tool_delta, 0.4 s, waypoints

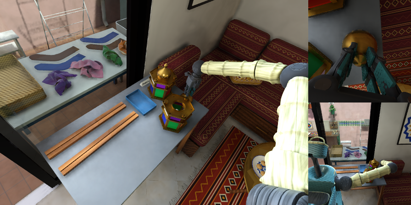R 363 851 813, 0 100 0, 94 0 33, 22. Base. Camera 948, 10 77 63, 99 -13 0

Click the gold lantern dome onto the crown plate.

R478473340500500500479 B500500500
